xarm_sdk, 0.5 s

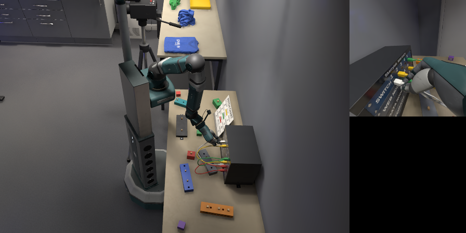R 242 -449 183, 68 -35 -65, -47 -88 -2, 0, tips 15 37 125, 16 57 126, 7 43 75. Base. Camera -476 -1165 1423, 34 60 -73, 88 -48 2
arm.set_servo_cartesian([242.2, -448.9, 182.7, -178.5, -49.7, -29.2])
arm.set_gripper_position(0)
arm.move_thumb(15.0, 37.2, 125.3)
arm.move_index(16.0, 56.5, 126.5)
arm.move_middle(6.6, 43.3, 74.6)
base.move(0.0, 0.0, 0.0)

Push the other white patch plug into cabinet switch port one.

arm.set_servo_cartesian([248.4, -451.9, 182.7, -179.0, -49.7, -28.2])
arm.move_thumb(18.1, 64.4, 114.0)
arm.move_index(21.4, 27.1, 114.2)
arm.move_middle(6.6, 43.3, 69.1)
base.move(-0.1, 0.0, 0.0)
